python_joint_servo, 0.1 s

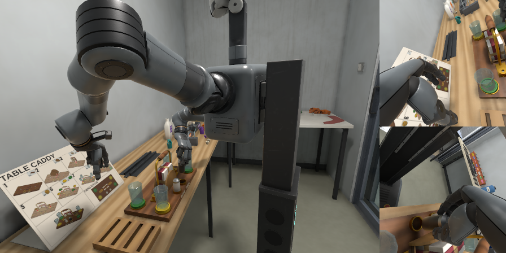R joints 22 40 -49 131 77 -80 -81, 322 13 134, 19 29 -94, -84 54 0, 25, tips 17 24 123, 25 66 124, 6 65 125, -14 43 57. L joints 49 117 -68 131 121 -30 -35, 439 349 230, 0 0 -100, -71 71 0, 72, tips 17 -2 123, 28 -90 125, 6 -91 124, -13 -40 66. Torso joints 739. Base. Camera -183 691 545, 53 -80 -27, -84 -53 -6
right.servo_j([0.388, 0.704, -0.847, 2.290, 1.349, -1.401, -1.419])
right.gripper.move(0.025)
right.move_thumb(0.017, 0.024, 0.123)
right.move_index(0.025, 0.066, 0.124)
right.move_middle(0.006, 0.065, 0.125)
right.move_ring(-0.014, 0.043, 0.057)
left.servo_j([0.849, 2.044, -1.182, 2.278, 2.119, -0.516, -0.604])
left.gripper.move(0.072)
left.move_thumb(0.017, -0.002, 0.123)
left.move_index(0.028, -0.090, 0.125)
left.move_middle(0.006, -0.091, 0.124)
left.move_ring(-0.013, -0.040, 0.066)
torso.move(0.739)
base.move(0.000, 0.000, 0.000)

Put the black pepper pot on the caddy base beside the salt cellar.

right.servo_j([0.379, 0.678, -0.904, 2.223, 1.318, -1.368, -1.496])
right.gripper.move(0.010)
right.move_thumb(0.018, 0.035, 0.121)
right.move_index(0.025, 0.063, 0.124)
right.move_middle(0.006, 0.058, 0.123)
right.move_ring(-0.013, 0.043, 0.056)
left.servo_j([0.849, 2.045, -1.182, 2.281, 2.119, -0.515, -0.603])
left.gripper.move(0.073)
left.move_index(0.028, -0.091, 0.125)
left.move_middle(0.006, -0.092, 0.124)
left.move_ring(-0.013, -0.040, 0.067)
